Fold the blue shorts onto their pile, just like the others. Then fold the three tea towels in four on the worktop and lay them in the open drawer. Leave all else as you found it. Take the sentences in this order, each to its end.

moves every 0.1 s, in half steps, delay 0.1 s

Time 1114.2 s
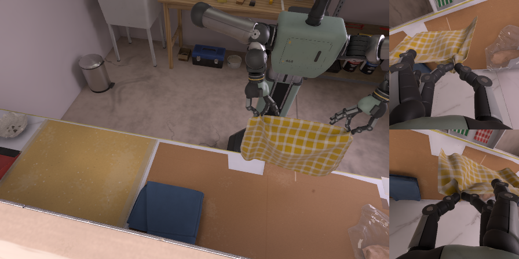C553 R567689414515592465598489514000t500503642i523577645m500520645r477578645e510628497 L658689394471592475583511445000t500510644i523422645m500493647r477422645e746628442

hold
L501498502
hold
hold
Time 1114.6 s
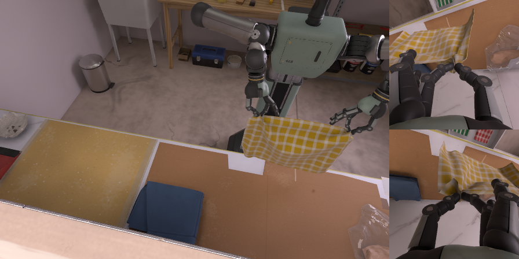C553 R567689414515593465598489514000t500503642i523577645m500520645r477578645e510628497 L658689394471592475583511445000t500510644i523422645m500493647r477422645e746628442

hold
hold
hold
hold
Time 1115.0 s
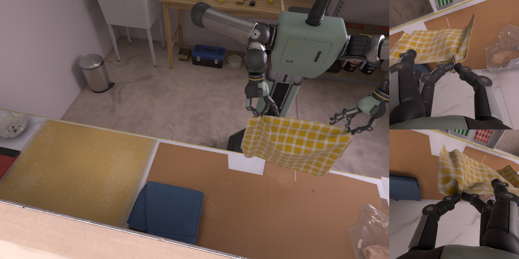C553 R567689414515593465598489514000t500503642i523577645m500520645r477578645e510628497 L658689394471592475583511445000t500510644i523422645m500493647r477422645e746628442

hold
hold
hold
hold
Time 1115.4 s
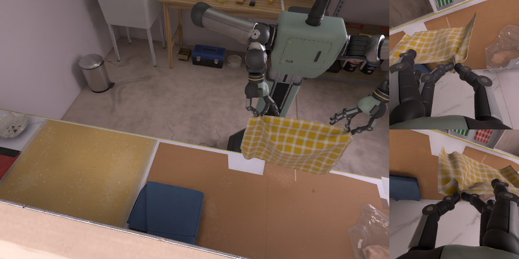C553 R567689414515593465598489514000t500503642i523577645m500520645r477578645e510628497 L658689394471592475583511445000t500510644i523422645m500493647r477422645e746628442

hold
hold
hold
hold
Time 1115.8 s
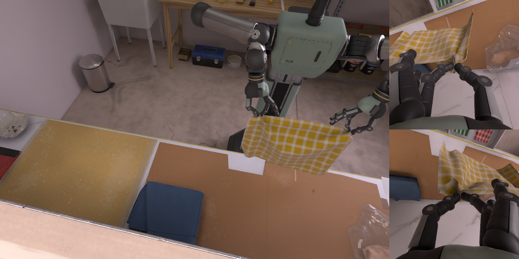C553 R567689414515593465598489514000t500503642i523577645m500520645r477578645e510628497 L658689394471592475583511445000t500510644i523422645m500493647r477422645e746628442

hold
hold
hold
hold
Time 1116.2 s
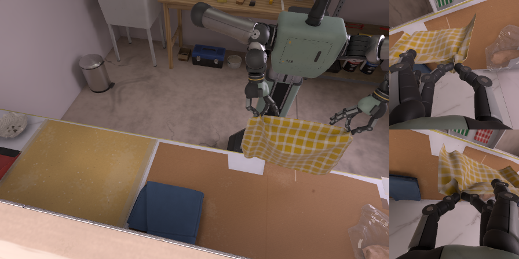C553 R567689414515593465598489514000t500503642i523577645m500520645r477578645e510628497 L658689394471592475583511445000t500510644i523422645m500493647r477422645e746628442

hold
hold
hold
hold
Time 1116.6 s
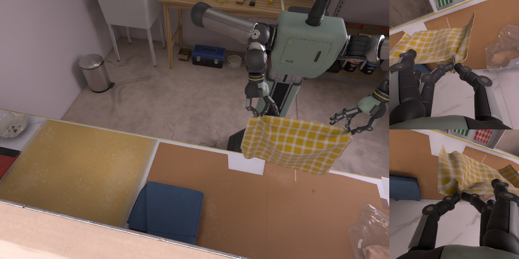C553 R567689414515593465598489514000t500503642i523577645m500520645r477578645e510628497 L658689394471592475583511445000t500510644i523422645m500493647r477422645e746628442

hold
hold
hold
hold
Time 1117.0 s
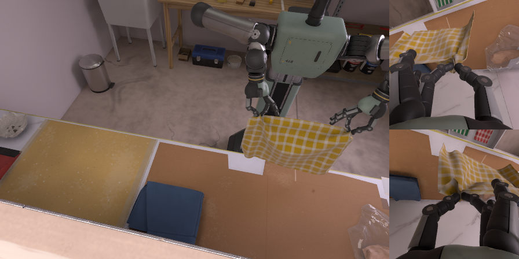C553 R567689414515593465598489514000t500503642i523577645m500520645r477578645e510628497 L658689394471592475583511445000t500510644i523422645m500493647r477422645e746628442

hold
hold
hold
R501498504 L501498504
R503498510 L503498510
